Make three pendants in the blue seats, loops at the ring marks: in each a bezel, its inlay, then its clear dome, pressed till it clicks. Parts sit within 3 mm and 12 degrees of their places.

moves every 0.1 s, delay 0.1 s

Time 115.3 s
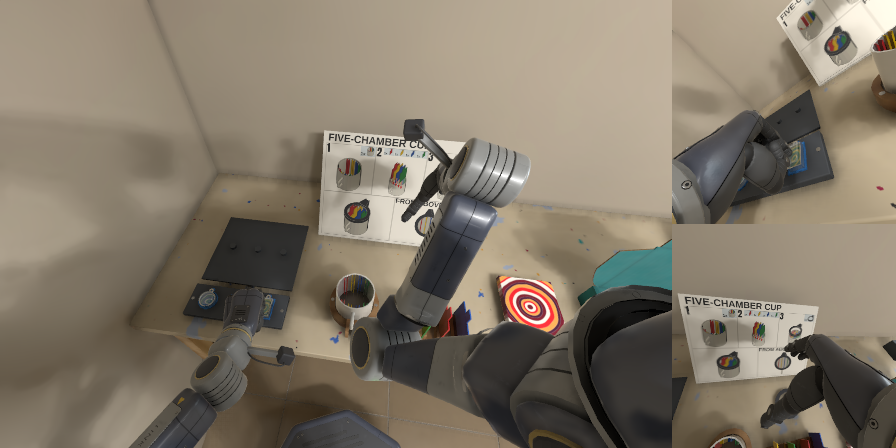C551 R541601351469593520559502581096t515488623i521606624m504606625r487607622l472604602e519618286 L455665323500591541503541409000t521456581i517452624m506456574r490460566l477462560e413621214

L499518501e498501505
L499514500e494499507
L500508500e493498507
L500505500e494498506
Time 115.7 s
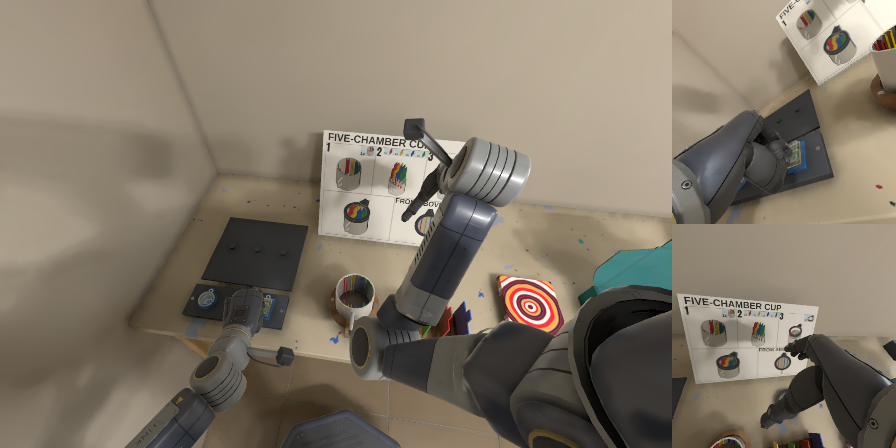C551 R541601351469593520559502581096t515488623i521606624m504606625r487607622l472604602e519618286 L455664322499592540503540408000t521456581i517451625m506456574r490460566l477462560e410620215

L500502500e494497505
L500502499
L500502499
hold
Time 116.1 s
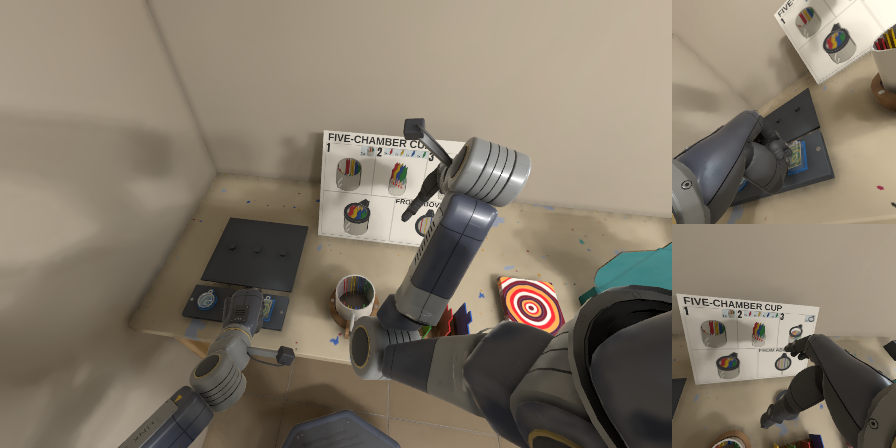C551 R541601351469593520559502581096t515488623i521606624m504606625r487607622l472604602e519618285 L455664322499592539503539408000t521456581i517452624m506456574r490460566l477462560e409619215

hold
L500497499
L499492499e491496505
L493489500500498500500e487494507
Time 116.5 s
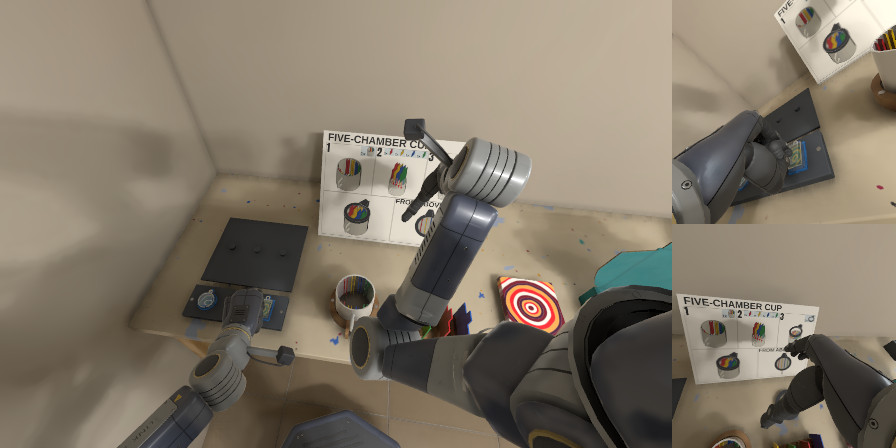C551 R541601351469593520559502581096t515488623i521606624m504606625r487607622l472604602e519618285 L455663321499592538503538408000t521456581i517453624m506456574r490460566l477462560e407618216

L485490501500496500500e489494504
L473494503500491500500i500499500e487492504
L463496505501488500500e489492501
L467501504501490500500
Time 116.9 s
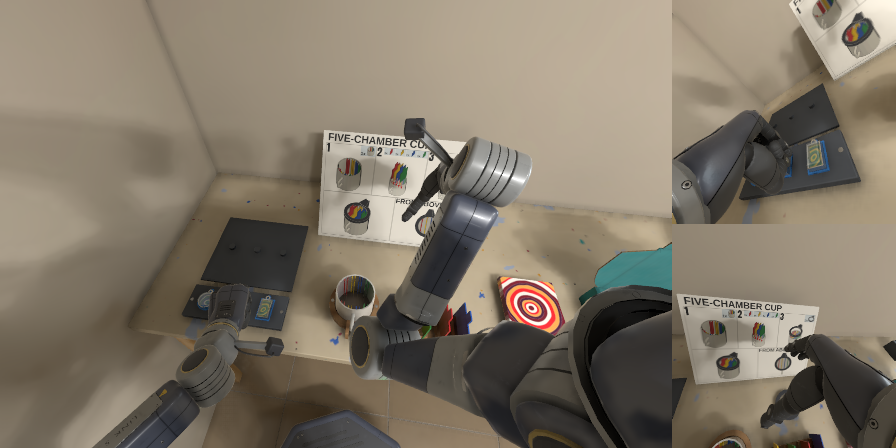C551 R541601351469593520559502581096t515488623i521606624m504606625r487607622l472604602e519618285 L444660323494592538514538409000t521456581i517453624m506456574r490460566l477462560e402615217

L476505502500493501500i500501500
L488508501500496501500i500502500
L497511500i500501500
L501511500i500499500
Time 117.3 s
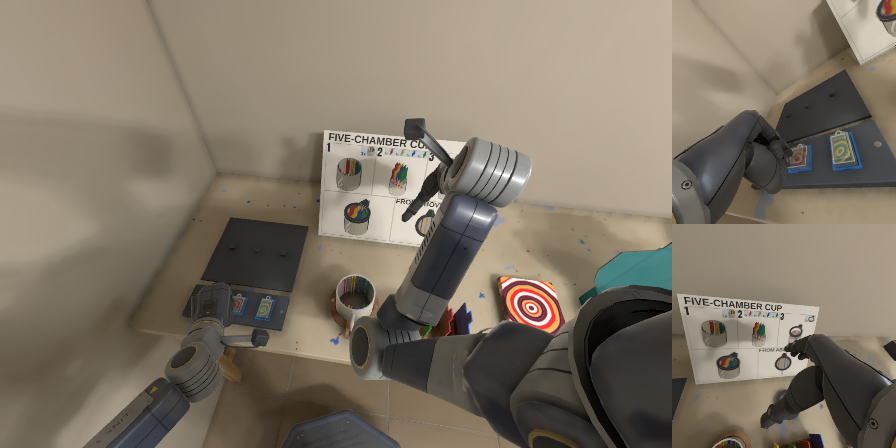C551 R541601351469593520559502581096t515488623i521606624m504606625r487607622l472604602e519618285 L437663324491592538520539410000t521456581i517453624m506456574r490460566l477462560e403615216

L501510500
L500512500
L500515501
L500518501
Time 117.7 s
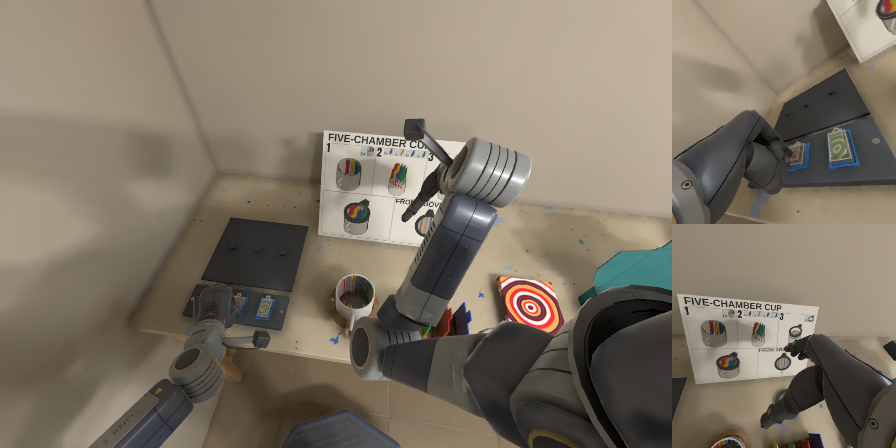C551 R541601351469593520559502581096t515488623i521606624m504606625r487607622l472604602e519618286 L437664325491592539520540411000t521456580i517454624m506456574r490460566l477462560e403616217

L500520501
L500520502
hold
L500518502
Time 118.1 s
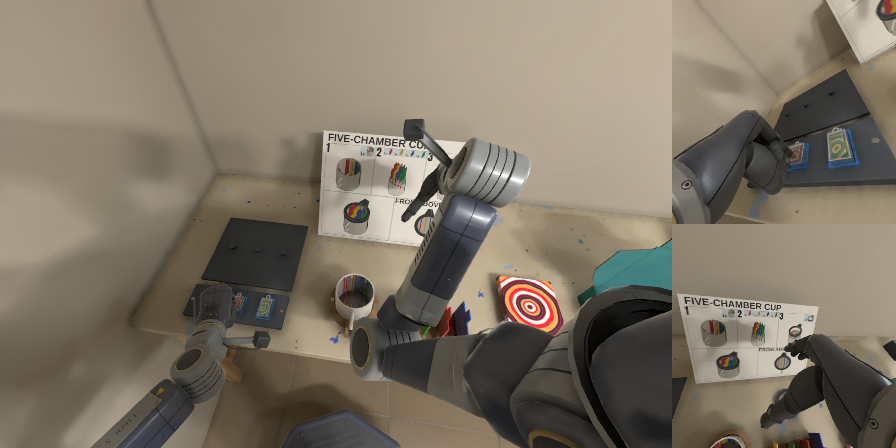C551 R541601351468593520559502581096t515488623i521606624m504606625r487607622l472604602e519618286 L437665326491591540520541411000t521456580i518454624m506456574r490460566l477462560e403616217

L500517501
L500512501i499497501
L500507500
L500504500i499497501
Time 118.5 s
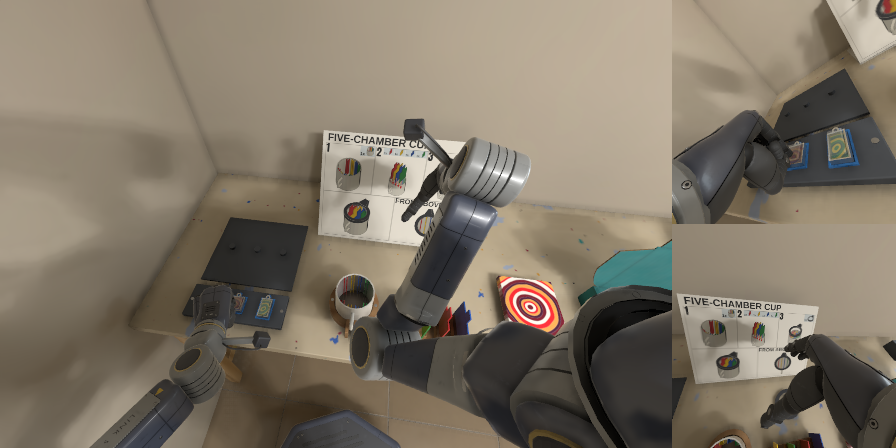C551 R541601351469593520559502581096t515488623i521606624m504606625r487607622l472604602e519618286 L437664325492592539520540410000t521456580i517454624m506456574r490460566l477462560e403616217

L500502500i499496501
L501501499
hold
hold
L501496499i499495501
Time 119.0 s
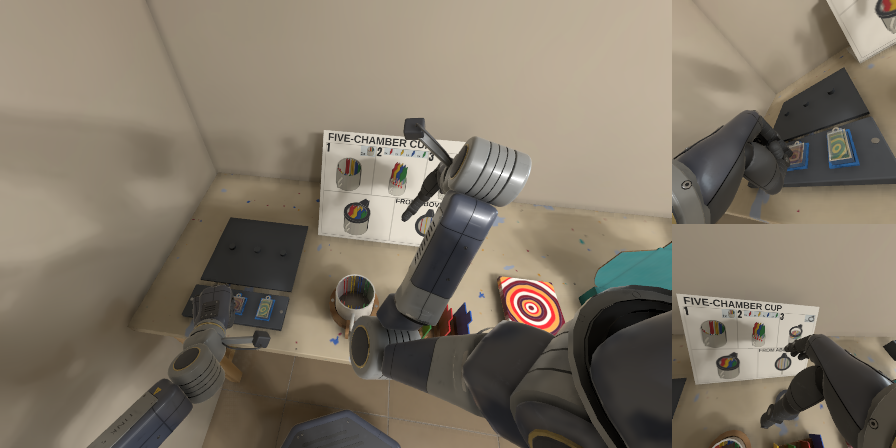C551 R541601351469593520559502581096t515488623i521606624m504606625r487607622l472604602e519618285 L437664324491592538520539410000t521456580i517454624m506456574r490460566l477462560e403615216

L500491499
L494489501500498500500
L485491502500495500500i500498501
L473494503501492500500
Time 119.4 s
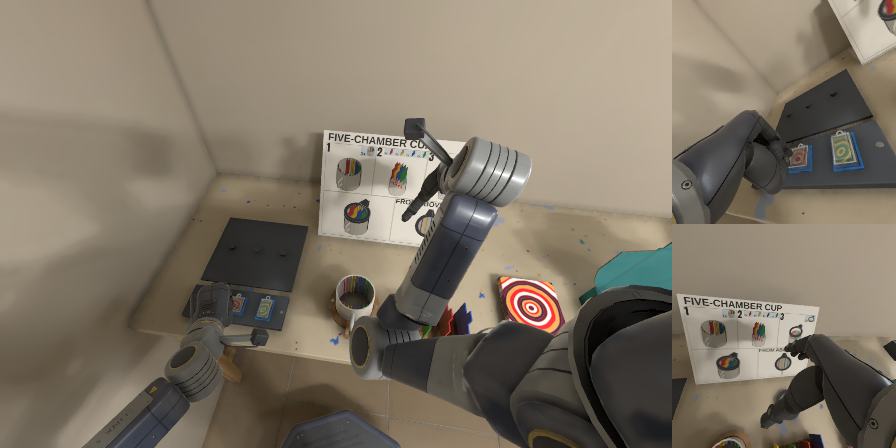C551 R541601351469593520559502581096t515488623i521606624m504606625r487607622l472604602e519618285 L435661324491592537522538410000t521456580i517453624m506456574r490460566l477462560e402615216

L463496503501490500500i500499500
L466501503501490500500
L477505502501493501500
L489509501500496501500i500501500
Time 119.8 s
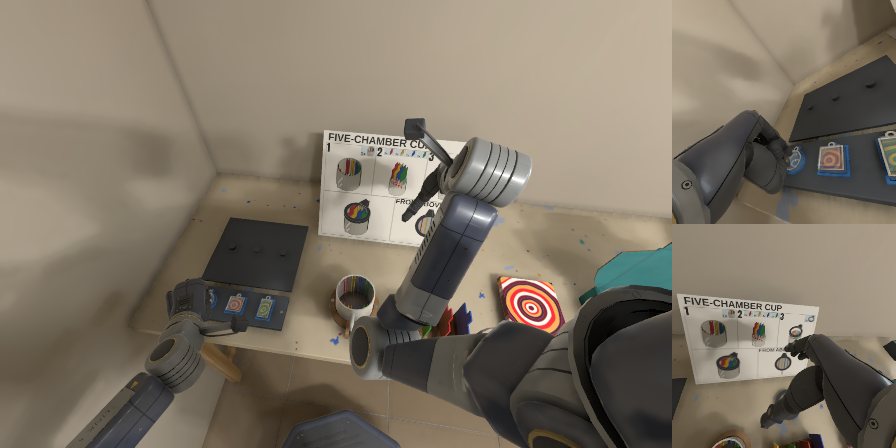C551 R541601351469593520559502581096t515488623i521606624m504606625r487607622l472604602e519618285 L421661326486592537534539415000t521456580i517452624m506456574r490460566l477462560e403615214

L497510500500499500500i500502499
L501510500i500501500
L501510500i500499500
L500511500i500501500
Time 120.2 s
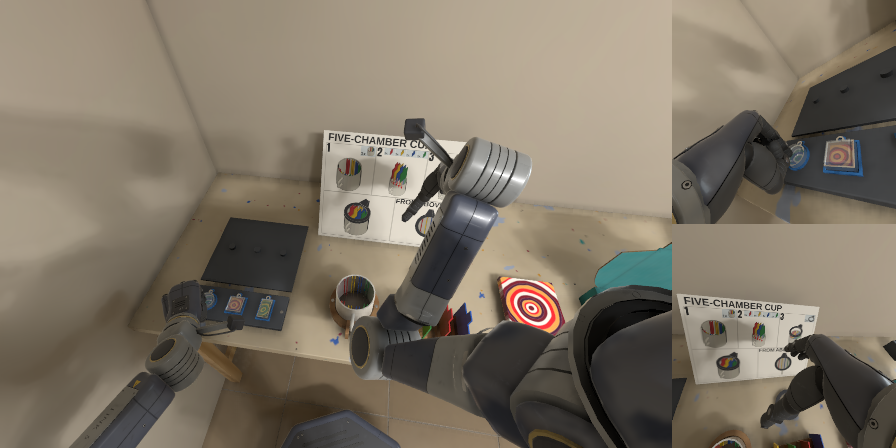C551 R541601351469593520559502581096t515488623i521606624m504606625r487607622l472604602e519618285 L419664327485592537535540415000t521456580i518454624m506456574r490460566l477462560e404616214

L500515500i500498501
L499518501
L499519502
L499519502i499497501
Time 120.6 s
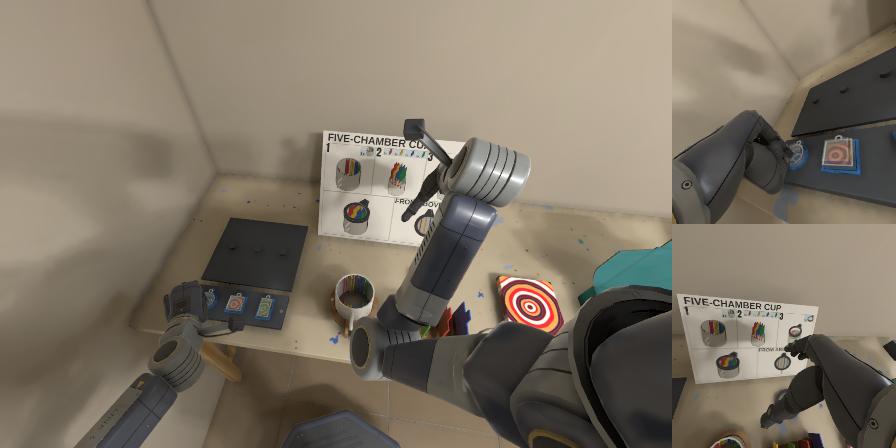C551 R541601351468593520559502581096t515488623i521606624m504606625r487607622l472604602e518618286 L419665328485591539535542416000t521456580i518454624m506456574r490460566l477462560e404616215

hold
Li499497501
L498516502i499497501
L499512502
L499507501
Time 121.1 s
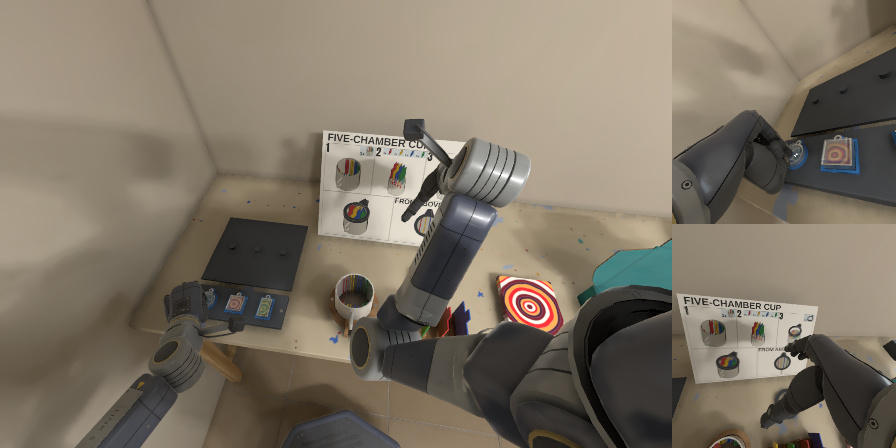C551 R541601351468593520559502581096t515488623i521606624m504606625r487607622l472604602e518618286 L419665328485591539535542416000t521456580i517453624m506456574r490460566l477462560e404616215

L499504501
L500501500i499497501
hold
Li499496501
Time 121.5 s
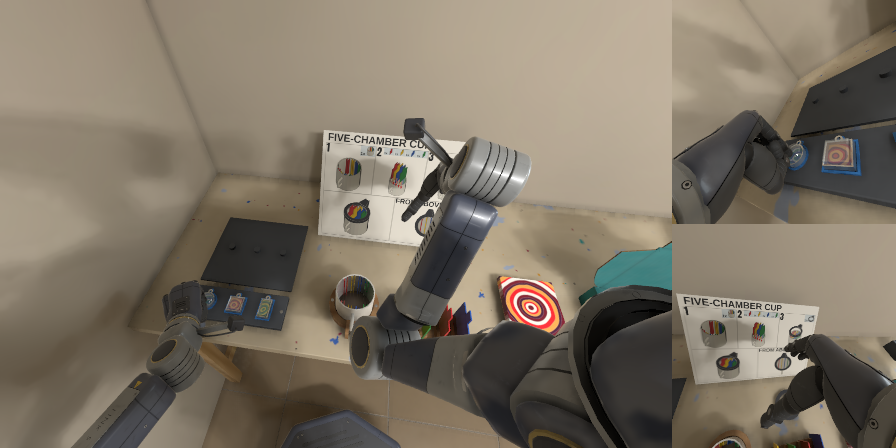C551 R541601351469593520559502581096t515488623i521606624m504606625r487607622l472604602e519618285 L419664327485592537535540415000t521456580i517453624m506456574r490460566l477462560e404615214

hold
Li499496501
L500500500i499495502
L500496499
L501491499
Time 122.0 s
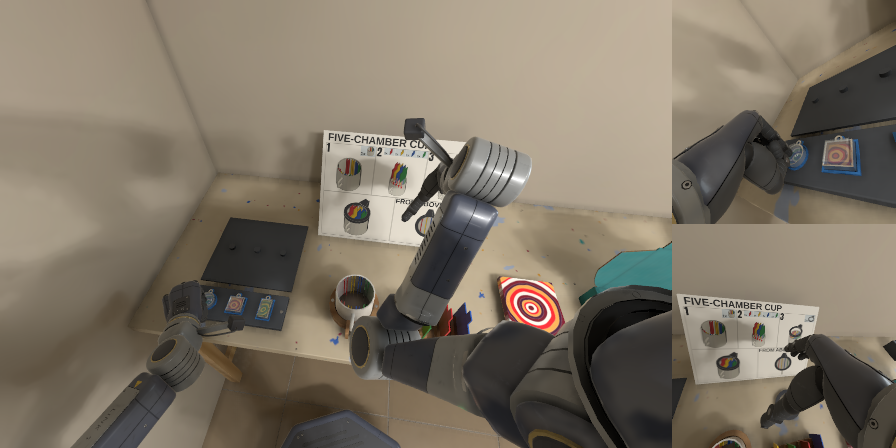C551 R541601351469593520559502581096t515488623i521606624m504606625r487607622l472604602e519618285 L419664326485592537535540415000t521456580i517450625m506456574r490460566l477462560e403615214

L502482499i500501500
L505475498500501500500i501503499
L511468495499503500500
L519464493498505500500i500502499
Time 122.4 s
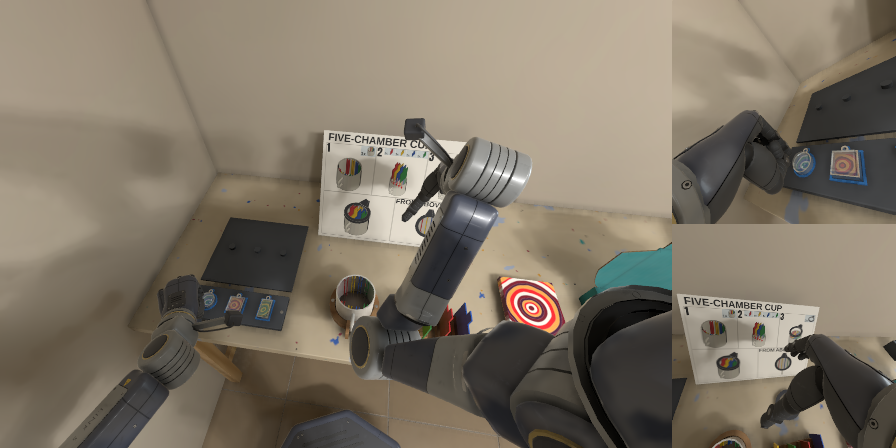C551 R541601351469593520559502581096t515488623i521606624m504606625r487607622l472604602e519618285 L421656326485592536534539415000t521456580i517452625m506456574r490460566l477462560e402614214

L527462490498507500500i499498501
L532462489497508499500i499498501
L532468489497509499500i500498501
L530475490498508500500
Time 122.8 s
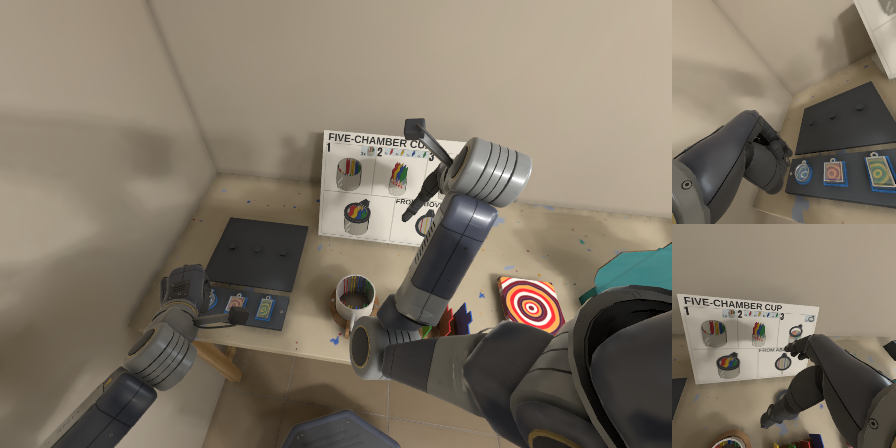C551 R541601351469593520559502581096t515488623i521606624m504606625r487607622l472604602e519618285 L433639322490593534525536410000t521456580i517453624m506456574r490460566l477462560e397611217

L522483492499506500500
L513489495499504499500
L506495497
hold
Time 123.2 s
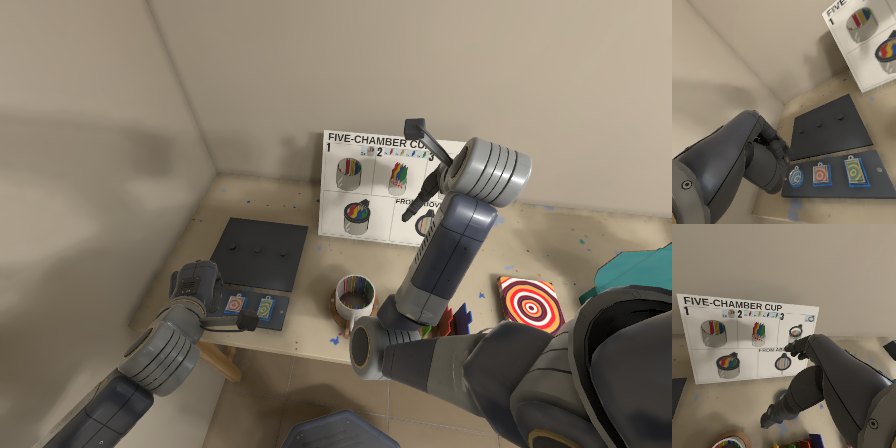C551 R541601351469593520559502581096t515488623i521606624m504606625r487607622l472604602e519618285 L441633319493594533518534408000t521456580i518452625m506456574r490460566l477462560e396611220

hold
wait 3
Lt499500508i499491502m500500504r500500501
Lt498508529i499472505m499498521r499502514l501501505
Lt495532542i499457503m498478542r498493538l501499527
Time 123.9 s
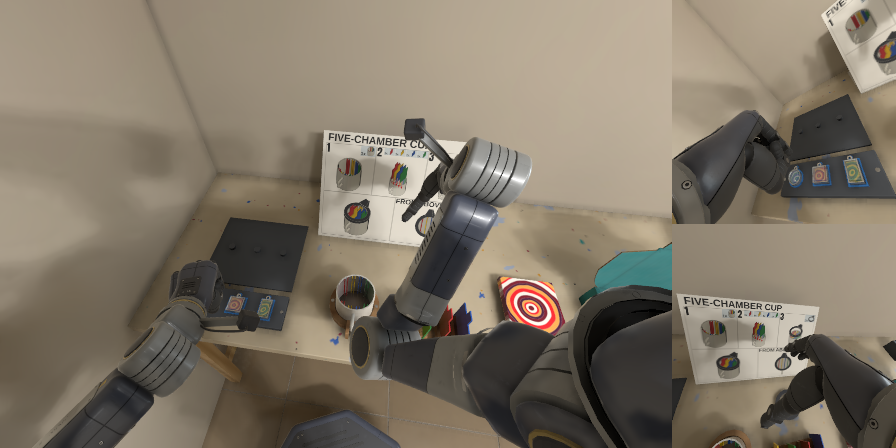C551 R541601351469593520559502581096t515488623i521606624m504606625r487607622l472604602e519618285 L441633319493594533518534408000t521456585i517449625m506456577r490460567l477462560e396611221

Lt495551534i502455500m498445545r497456553l497475546
Lt496546516i504466496m499447529r498439541l493445540
Lt498529500i504481495m500464508r498448517l494439517
Li503491497m500482499r501470500l498462499
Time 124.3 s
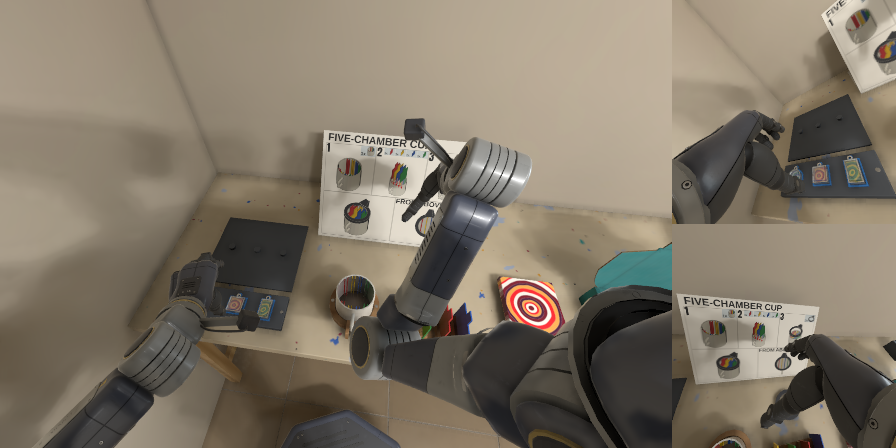C551 R541601351469593520559502581096t515488623i521606624m504606625r487607622l472604602e519618285 L441633319493594533518534408092t515507624i520398625m504403626r487407624l472414610e396611221

Lr500486498l501485495
Lm500494500l500492496
hold
hold
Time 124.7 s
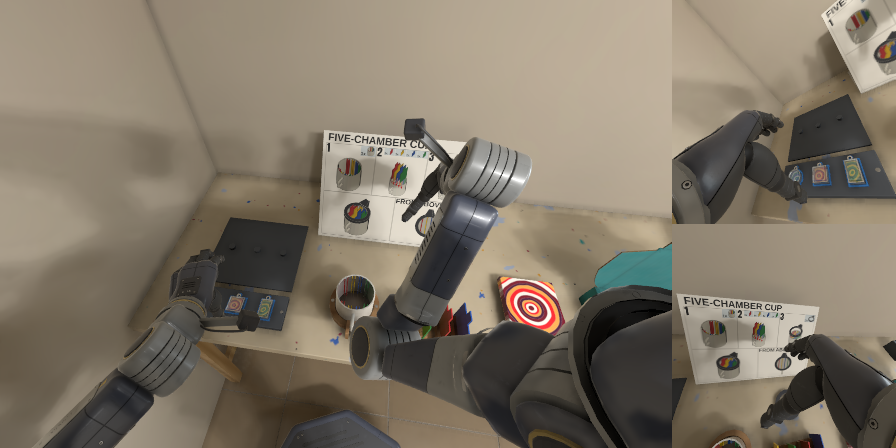C551 R541601351469593520559502581096t515488623i521606624m504606625r487607622l472604602e519618285 L441633319493594533518534408096t515512623i521394624m504393625r487393622l472397603e396611221

hold
hold
hold
hold
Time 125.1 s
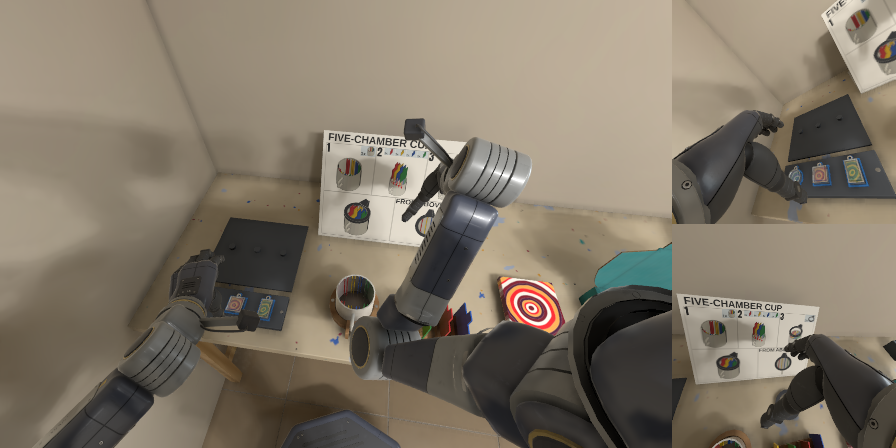C551 R541601351469593520559502581096t515488623i521606624m504606625r487607622l472604602e519618285 L441633319493594533518534408096t515512623i521394624m504393625r487393622l471396602e396611221

hold
hold
hold
